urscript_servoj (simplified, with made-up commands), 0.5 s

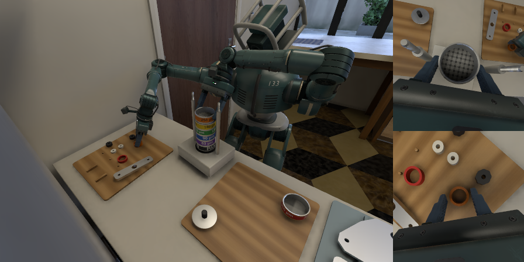R joints 120 71 -125 107 -108 78 84, 477 -437 35, 29 -31 -91, -73 -69 0, 50. L joints 127 2 -89 101 -89 82 87, 386 -114 221, 56 -16 -82, -28 -96 0, 76. Torso joints 243. Base. Camera 914 168 573, -69 -43 -59, -50 86 -4
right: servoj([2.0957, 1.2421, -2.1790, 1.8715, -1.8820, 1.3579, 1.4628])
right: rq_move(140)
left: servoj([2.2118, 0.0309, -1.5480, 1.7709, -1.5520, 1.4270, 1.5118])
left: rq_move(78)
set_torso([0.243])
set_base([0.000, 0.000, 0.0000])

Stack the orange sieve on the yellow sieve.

right: servoj([2.0321, 1.2509, -2.1255, 1.8697, -1.9049, 1.3574, 1.4649])
left: servoj([2.2056, 0.0272, -1.5557, 1.7792, -1.5614, 1.4200, 1.5229])
left: rq_move(96)
